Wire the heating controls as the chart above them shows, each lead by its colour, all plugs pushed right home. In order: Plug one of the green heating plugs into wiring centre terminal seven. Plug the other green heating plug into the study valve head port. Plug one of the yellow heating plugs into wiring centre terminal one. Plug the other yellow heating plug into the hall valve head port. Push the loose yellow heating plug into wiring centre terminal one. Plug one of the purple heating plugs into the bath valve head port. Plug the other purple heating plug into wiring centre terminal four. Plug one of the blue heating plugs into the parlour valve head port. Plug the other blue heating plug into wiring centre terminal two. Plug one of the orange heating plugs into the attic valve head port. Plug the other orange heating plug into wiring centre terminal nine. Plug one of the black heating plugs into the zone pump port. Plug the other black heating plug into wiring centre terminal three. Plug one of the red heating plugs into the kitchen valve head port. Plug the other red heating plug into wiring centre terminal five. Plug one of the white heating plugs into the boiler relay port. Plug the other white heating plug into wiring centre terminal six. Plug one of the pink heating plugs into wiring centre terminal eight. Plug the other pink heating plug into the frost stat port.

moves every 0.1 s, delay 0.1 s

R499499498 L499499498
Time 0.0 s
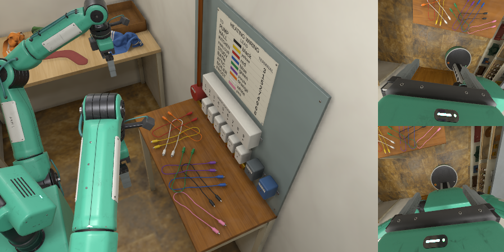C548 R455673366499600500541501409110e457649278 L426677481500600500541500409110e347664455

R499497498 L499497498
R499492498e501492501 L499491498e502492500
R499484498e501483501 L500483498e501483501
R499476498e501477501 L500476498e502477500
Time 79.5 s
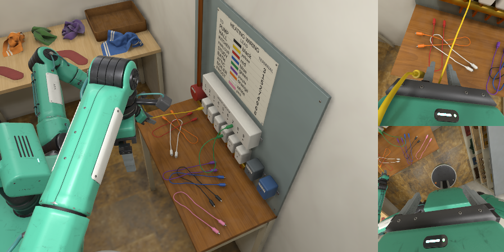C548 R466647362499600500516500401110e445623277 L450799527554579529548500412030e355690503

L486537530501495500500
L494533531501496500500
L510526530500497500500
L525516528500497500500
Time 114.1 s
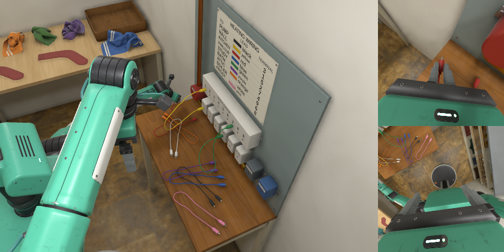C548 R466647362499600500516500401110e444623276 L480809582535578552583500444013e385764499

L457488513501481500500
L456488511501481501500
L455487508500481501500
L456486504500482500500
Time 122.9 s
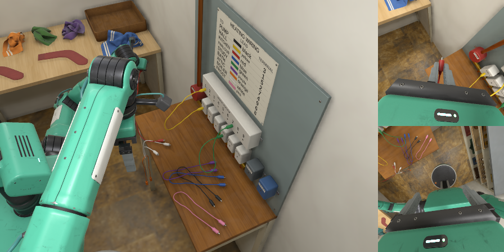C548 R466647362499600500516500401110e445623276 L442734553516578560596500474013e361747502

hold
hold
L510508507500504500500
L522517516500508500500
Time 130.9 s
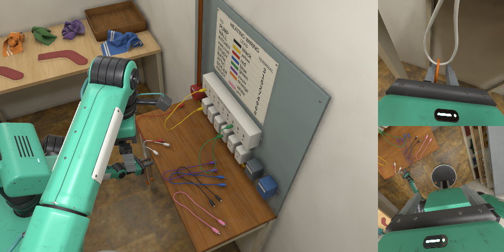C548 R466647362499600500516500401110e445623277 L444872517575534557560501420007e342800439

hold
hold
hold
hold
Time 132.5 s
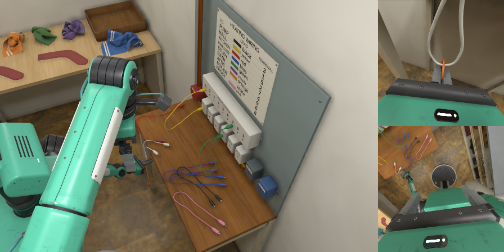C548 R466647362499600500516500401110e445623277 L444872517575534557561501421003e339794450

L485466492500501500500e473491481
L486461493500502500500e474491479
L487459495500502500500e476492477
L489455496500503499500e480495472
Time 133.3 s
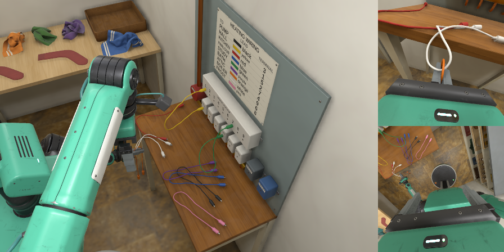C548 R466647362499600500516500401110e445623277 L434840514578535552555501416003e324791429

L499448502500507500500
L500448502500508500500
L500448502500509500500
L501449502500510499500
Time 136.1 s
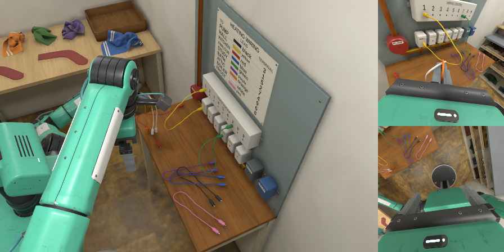C548 R466647362499600500516500401110e445623276 L454766530591536477475501403003e335764482

L508499500500503500500
L516500502500505500500
L521501504500506500500
L519504505500505500500e519492517
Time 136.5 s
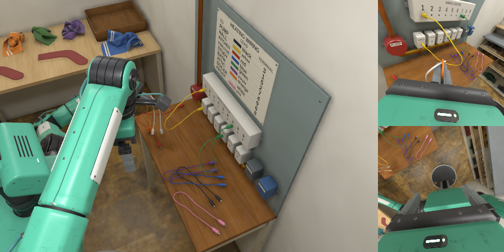C548 R466647362499600500516500401110e445623276 L457766530590536473471501404003e339763485

L514507508501503500500
L509511512501501500500
L505512517
L504511520500500500500
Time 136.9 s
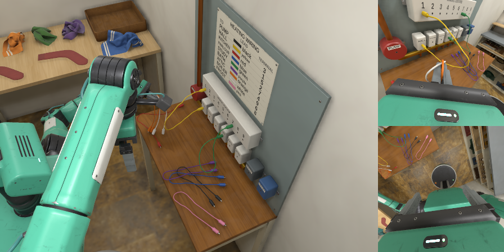C548 R466647362499600500516500401110e445623276 L464770534588536469466501406003e346761490

L503511523
L504512524
L508515524501498503500e519490513
L512520523502496506500e520487514
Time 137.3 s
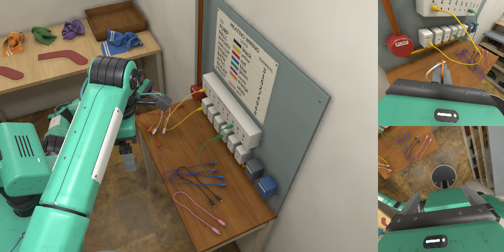C548 R466647362499600500516500401110e445623276 L467776545588536469466501406003e355760495

L518524522503495508500e522486514
L521528520504494510500
L522529518504493511500
L522529516503493511500
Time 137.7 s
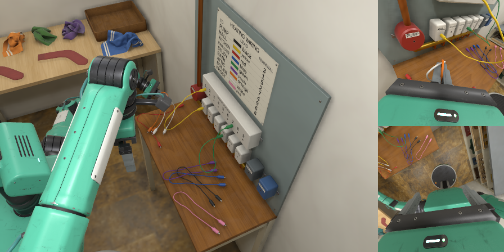C548 R466647362499600500516500401110e445623276 L474787555585548476473501404003e365755501

L520528514503493510500
L518526513503493510500
L517526510502493509500
L517526509502493508500
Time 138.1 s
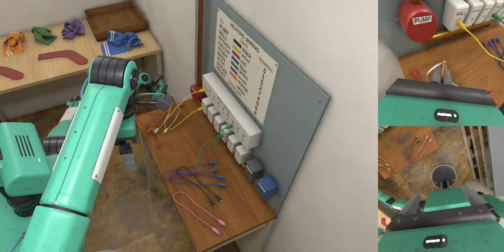C548 R466647362499600500516500401110e444623276 L483800561579560486482501402003e376754503

L516526508502493508500
L516525508501493508500
L516525508501493508500
L516525507501493508500
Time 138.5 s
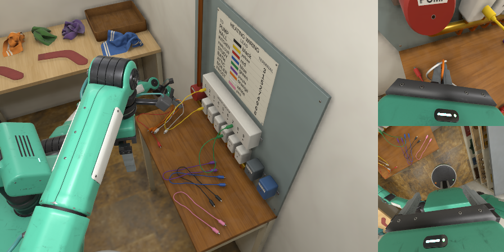C548 R466647362499600500516500401110e444623276 L490811565572569494491501400003e388757502

L516524507501493508500
L514521506501494507500
L508512504
L502503501
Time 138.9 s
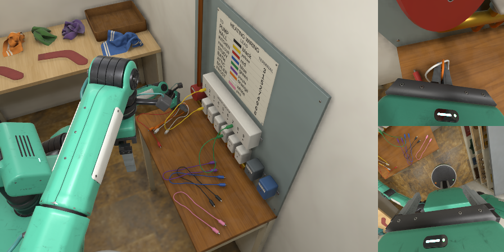C548 R466647362499600500516500401110e444623276 L496820568566576500500501400003e398759500

hold
hold
hold
hold
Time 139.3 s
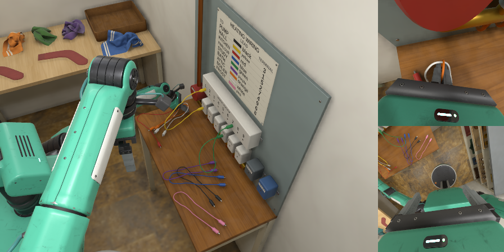C548 R466647362499600500516500401110e444623276 L497822569565576501500502400003e400759500

L499499498500499500513
hold
L499498499500500500500
hold
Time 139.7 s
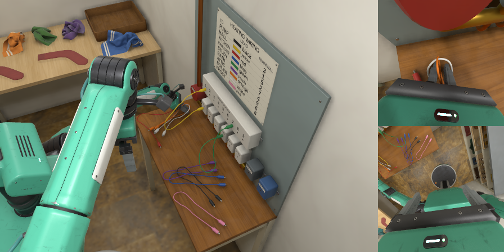C548 R466647362499600500516500401110e444623276 L497822569565576502501501400016e400759500

L499497498
L493491498500500501500
L488484498500500502500e486489508
L485480499500500503500
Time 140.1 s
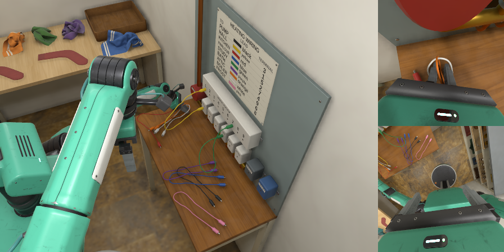C548 R466647362499600500516500401110e444623276 L496821569564577501501501400016e399759500

L485480499500500503500
L486480498500500503500
L486480498500500503500
L486480499500500503500
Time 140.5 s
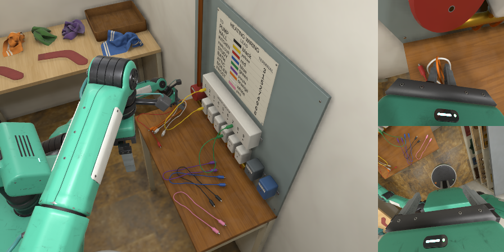C548 R466647362499600500516500401110e444623276 L490812569560580502501501400016e389751505

L485480499500500502500
L485481499500500502500
L486482499500500503500
L492488498
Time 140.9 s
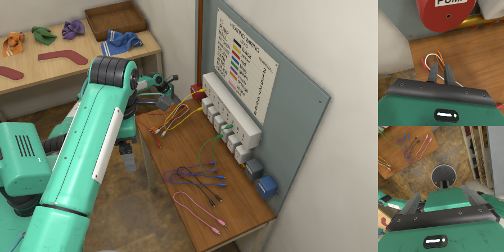C548 R466647362499600500516500401110e444623276 L485806569558582502501502400016e384745507

hold
hold
hold
L498498499
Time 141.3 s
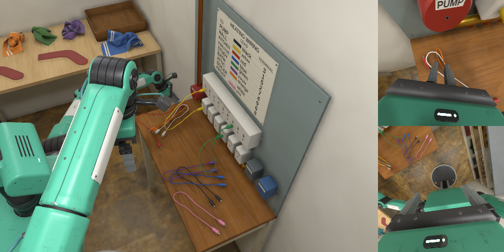C548 R466647362499600500516500401110e444623276 L483803568556583502501501400016e382743507

hold
L499498499500499500508
L500501497500494499500
L501504496500488498500
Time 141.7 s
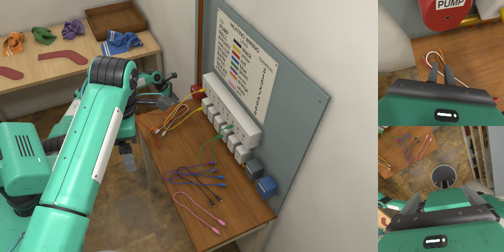C548 R466647362499600500516500401110e444623276 L483803569556583502501501400016e382742507

L502506494500484497500
L502507493500482497500
L502507494501481497500e495488503
L502508494501480497500
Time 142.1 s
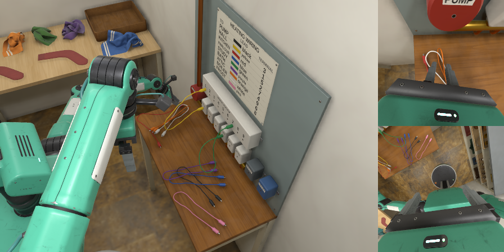C548 R466647362499600500516500401110e444623276 L484806567557581513522500402024e378739508

L503508495501482498500
L503510495501485498500
L505512497501490498500
L505515499
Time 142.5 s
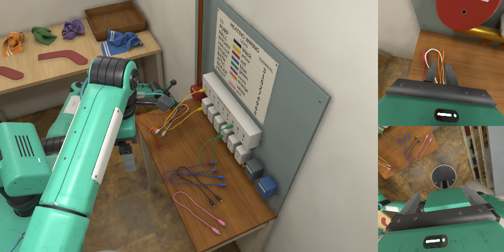C548 R466647362499600500516500401110e444623276 L486811565555578530548501412024e377738508

L505516501
L504515501
L503509500
hold
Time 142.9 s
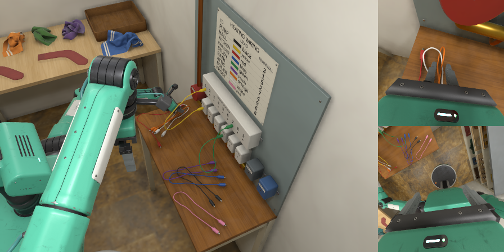C548 R466647362499600500516500401110e444623276 L488817566554578531549500413024e380745507

hold
L498498499500499500476
hold
L499499499500500500500
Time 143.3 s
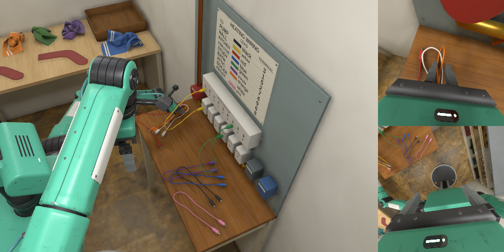C548 R466647362499600500516500401110e444623276 L488818566554578531550500413003e381746506

hold
hold
hold
L496485497
L492473496
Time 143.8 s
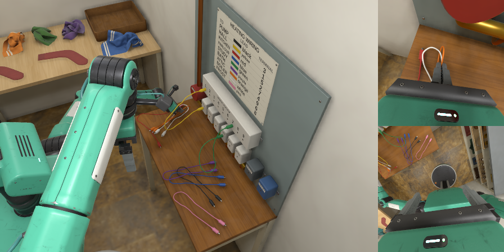C548 R466647362499600500516500401110e444623276 L488818566554578531550500413003e380744507

L489464496
L488462494500500500500
L489458493
L489457492
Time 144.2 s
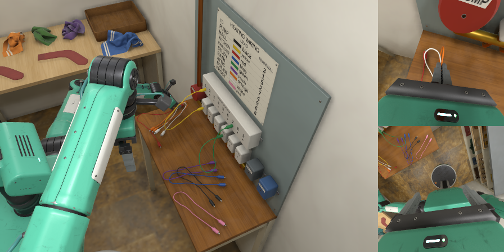C548 R466647362499600500516500401110e444623276 L485806564554578531550500413003e376731510

L489457492
L490458492500501500500e504438497
L491459493500502500500e499452494
L493462495500503500500e496467494
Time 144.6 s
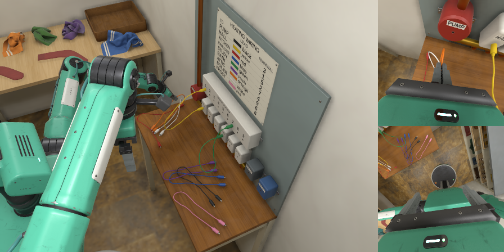C548 R466647362499600500516500401110e444623276 L481789561554578531549501413003e376702510

L494464496500504500500
L495467497500504500500
L496467497500504500500
L496468496500504500500
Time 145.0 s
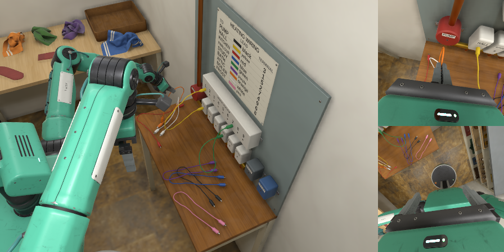C548 R466647362499600500516500401110e444623276 L478773560556578528545501411003e372688507

L497469497500504500500
L498472497500504500500
L499474498500504500500
L499475498500503500500
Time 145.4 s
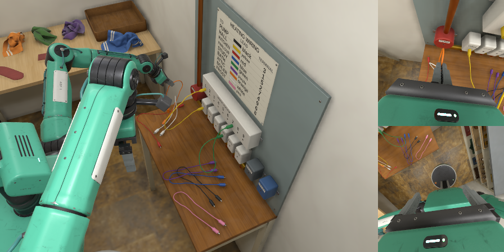C548 R466647362499600500516500401110e445623276 L477761559557578525539501408003e368685505

L499474498500503500500
L499474498500504500500
L499474497500504500500e497497498
L499475497500503500500
